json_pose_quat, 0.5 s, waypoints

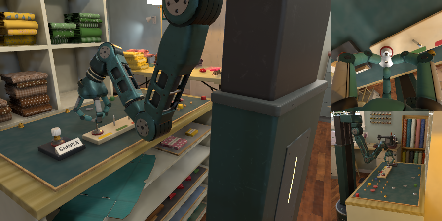R 439 83 853, 0 0 -100, -69 -72 0, 26, tips 0 -23 135, 18 10 135, -18 11 135. Base. Camera -282 418 1145, 69 -65 -32, -68 -73 -1
{"arm": {"position": [0.439, 0.083, 0.853], "rotation": [0.000, 0.928, -0.373, -0.001], "gripper": 0.026, "thumb": [0.000, -0.023, 0.135], "index": [0.018, 0.010, 0.135], "middle": [-0.018, 0.011, 0.135]}, "base": [0.000, 0.000, 0.000]}

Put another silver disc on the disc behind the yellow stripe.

{"arm": {"position": [0.438, 0.083, 0.828], "gripper": 0.023, "thumb": [0.000, -0.021, 0.134], "index": [0.015, 0.009, 0.133], "middle": [-0.016, 0.010, 0.134]}}
